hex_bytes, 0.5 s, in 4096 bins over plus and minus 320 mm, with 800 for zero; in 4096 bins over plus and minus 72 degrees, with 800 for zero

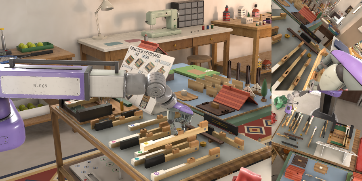R 138 582 1281, 0 100 0, 85 0 53, 3, tips 15 33 122, 15 69 123, 7 33 70, -8 29 64, -17 31 56. Base. Camera 714, -1 31 95, 100 4 0

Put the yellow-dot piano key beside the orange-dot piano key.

B5F8107D17F57FD802FFF800800800800800800800800800800800800800800800800800800
